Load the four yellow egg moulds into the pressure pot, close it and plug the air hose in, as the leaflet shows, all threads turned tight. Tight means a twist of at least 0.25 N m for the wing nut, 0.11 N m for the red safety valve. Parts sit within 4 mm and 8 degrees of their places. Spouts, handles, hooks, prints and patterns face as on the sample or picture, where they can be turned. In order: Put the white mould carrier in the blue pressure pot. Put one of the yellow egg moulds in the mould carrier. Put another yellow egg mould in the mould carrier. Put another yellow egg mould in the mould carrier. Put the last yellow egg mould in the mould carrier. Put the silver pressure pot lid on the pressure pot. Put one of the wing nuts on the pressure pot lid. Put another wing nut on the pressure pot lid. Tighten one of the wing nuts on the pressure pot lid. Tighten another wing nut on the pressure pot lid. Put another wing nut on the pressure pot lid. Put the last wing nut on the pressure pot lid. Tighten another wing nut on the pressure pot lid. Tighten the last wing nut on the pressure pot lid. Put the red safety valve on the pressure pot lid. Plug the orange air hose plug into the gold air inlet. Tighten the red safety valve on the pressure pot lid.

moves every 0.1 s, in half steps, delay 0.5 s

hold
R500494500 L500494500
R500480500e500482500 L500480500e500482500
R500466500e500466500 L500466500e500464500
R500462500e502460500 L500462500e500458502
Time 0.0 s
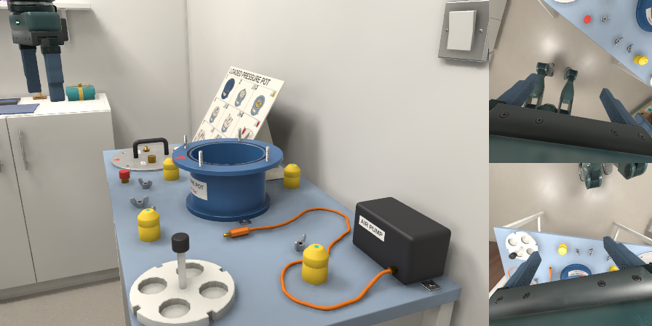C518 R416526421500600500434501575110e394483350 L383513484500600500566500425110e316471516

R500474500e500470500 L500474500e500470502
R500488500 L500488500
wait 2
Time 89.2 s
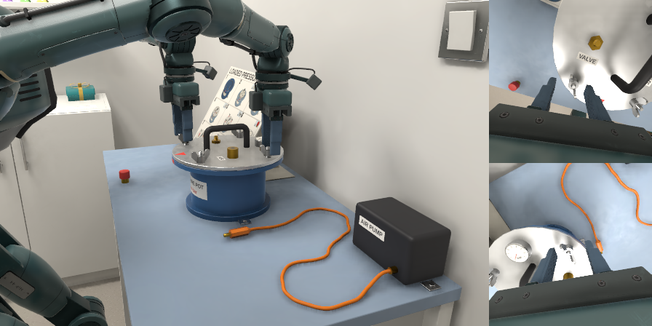C518 R515560454500600501522501402050e476490392 L461559480500600500547500412050e415497540

R455500464 L534502544
R444500489 L552502523
R448502517 L556502499
R473502538 L537500473
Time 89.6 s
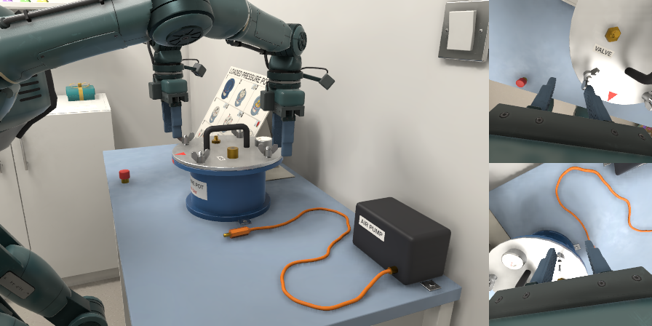C518 R520560448500600501522501402050e477491388 L455559486501600500547499412051e409497545

R500500548 L510500454
R528500543 L481500452e512488486
R552500527 L456500461
R557500500 L446500487
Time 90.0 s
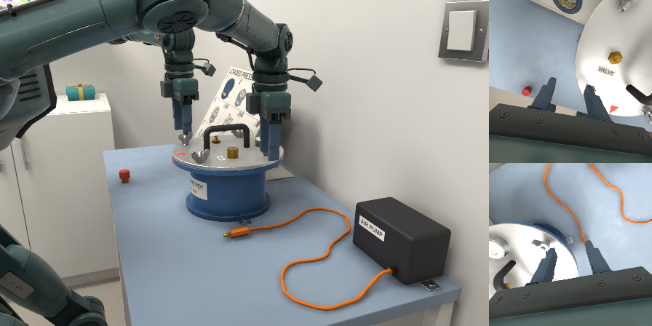C518 R511560445500600501522501402050e476487381 L463559490500600500547500412050e411499544

R545500474 L450500515
R515500458 L475502538
R485500452 L503502550
R459502463 L532502544
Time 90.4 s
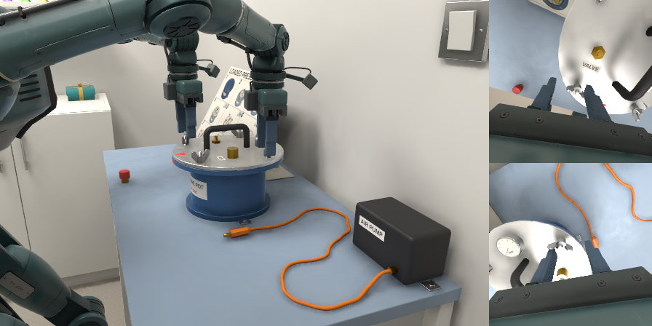C518 R515560452500600501522501403050e476490390 L461559482501600500548500412050e414497541

R444502485e494470467 L550502528
R447502511 L555500503
R467500537 L541500476
R498502545 L512500456
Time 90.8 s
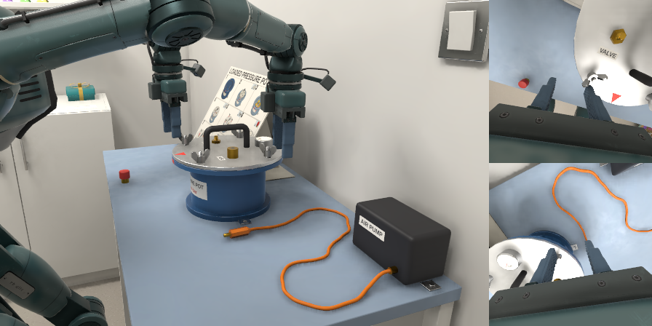C518 R519560446500600501522501402050e477491385 L456559488501600500547499412050e408498546

R526502547 L485500450
R548500528 L460500461
R559500504 L445500481498500500500
R545500476 L451500511
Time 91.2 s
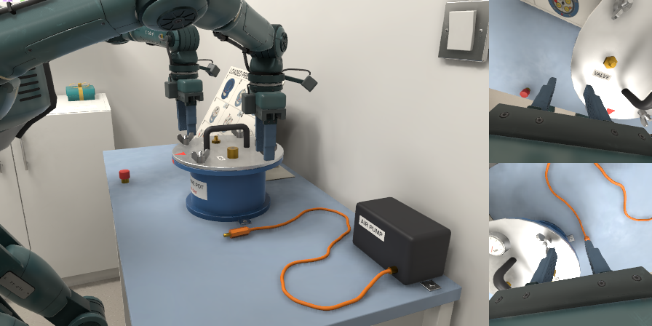C518 R510560447501600501521501402049e476487382 L465559489500600500547500412049e412498543

R518500457 L471500536e462494529
R490500453 L498502549e471498522
R460500459 L529502549
R445502483 L548502530
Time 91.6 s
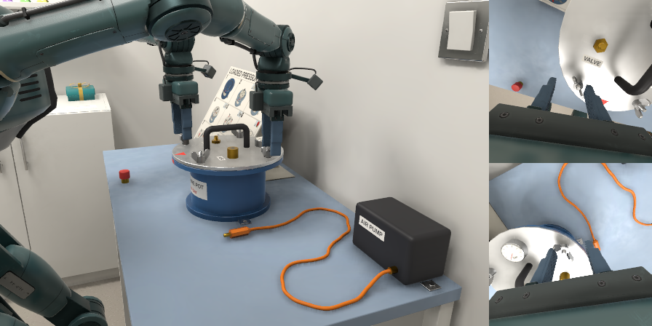C518 R518561452500600501522501402050e476491391 L458559482500600500548500412050e413498542

R445502509 L557500506
R466500533 L541500476
R494498547 L516500457
R522500545 L488500453
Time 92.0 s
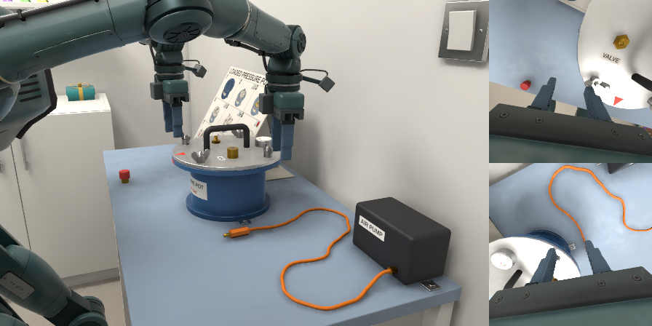C518 R517561444500600502522501402050e477489382 L457560489500600499547499412050e408498546

R547500534 L460500459
R557500506 L447500479
R552500479 L446500505
R523500461 L468500531
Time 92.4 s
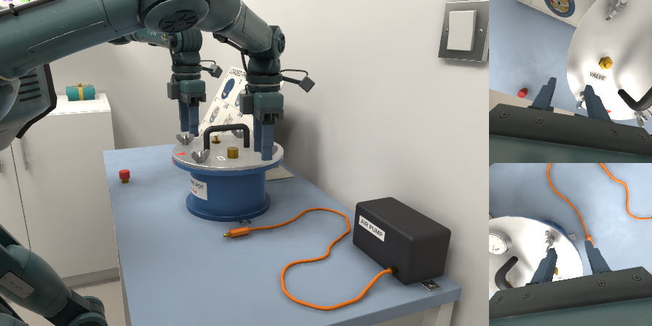C518 R510561447500600501521501402049e476487382 L465560488500600500547500412050e412499543

R494500452 L494502547
R464500460 L522502547e487502510
R445502479 L549502534e509498493
R444502505 L556500511
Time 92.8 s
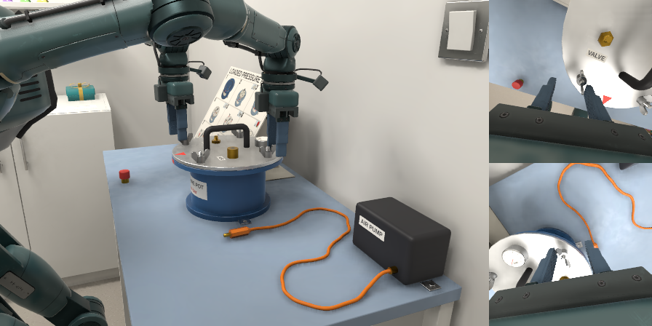C518 R519561451499600501522501403051e477492390 L456560483501600500548499412051e411498543

R460502530 L546500482
R492500545 L519500461
R519500548 L493500450
R526502543 L484502454
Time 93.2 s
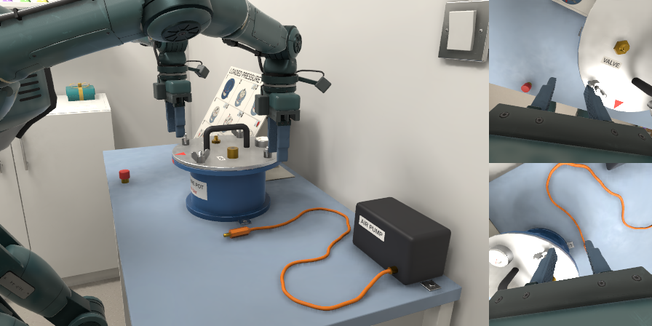C518 R514561444500600501522501402050e477489381 L459560490500600499547499412050e408498546

R515506534 L493506463
R505506520 L503508477
R499504508
R500500502
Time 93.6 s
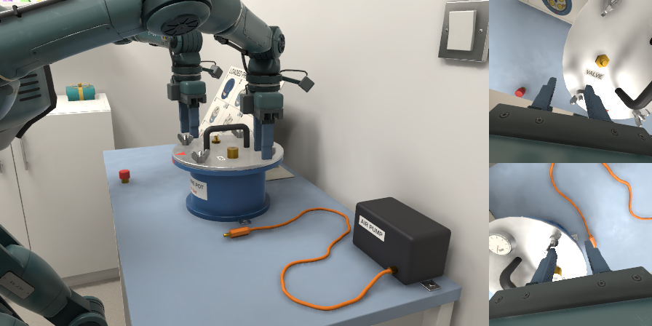C518 R511561451500600501522501402050e476489387 L464560485500600500548500412050e414498541

R500500500500500500474 L498500500500500500474
hold
L500500500
hold
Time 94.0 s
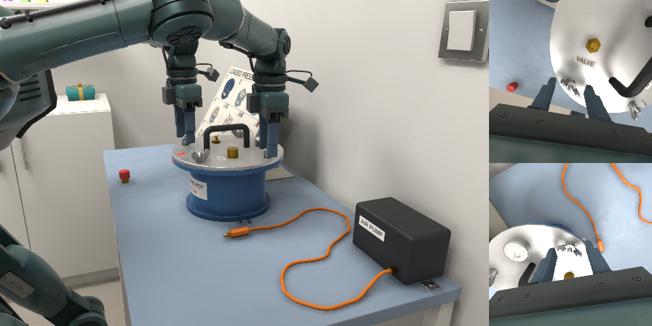C518 R513562455500600501522501402050e476491392 L464561480500600500548500412050e416498539

hold
hold
hold
R500500500500518500500 L500500500500518500500
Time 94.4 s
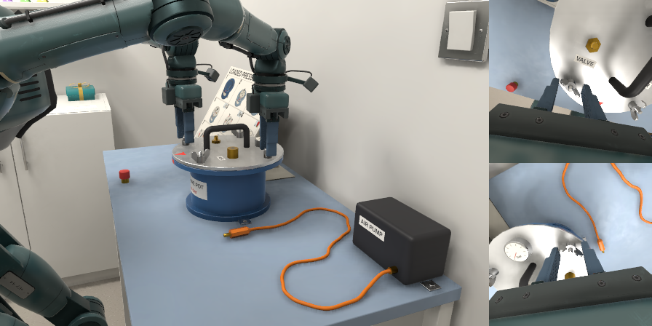C518 R513562455500600501522501402029e476491392 L463561480500600500548500412031e417499539

R502500500500544500500e495488505 L500500500500544500500
R502500500500562500500 L500500500500562500500
R502500500500570500500 L500500500500568500500
R500500498500570500500 L500500500500570500500
R500500498498568500500 L500500500500568500500e500500500
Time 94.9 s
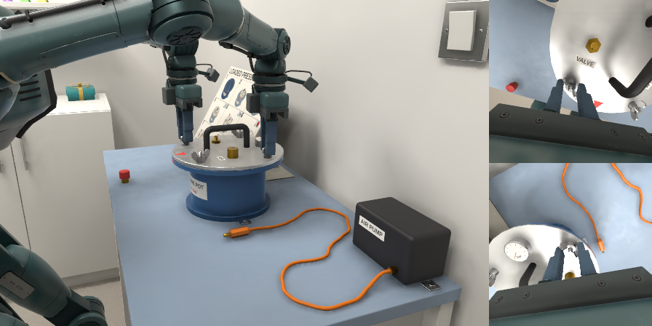C518 R513562455500600501522501402024e476491392 L463561480500600500548500412024e417499539

R500500500498552500500 L500500500500552500500
R502500500500526500500 L500500500500528500500
hold
R502500500500504500500
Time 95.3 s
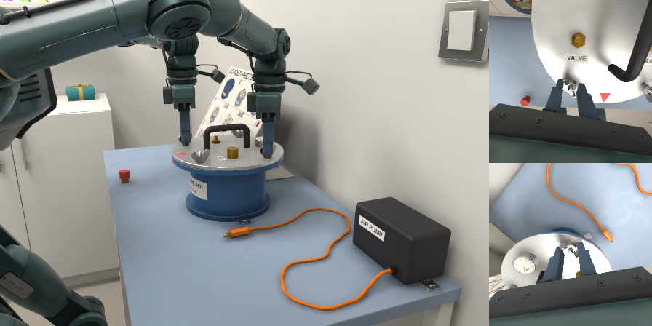C518 R513562456500600501477501403025e475489393 L464561480500600500505500400025e417500539

hold
R502500500500504500519 L500500500500504500519
hold
hold
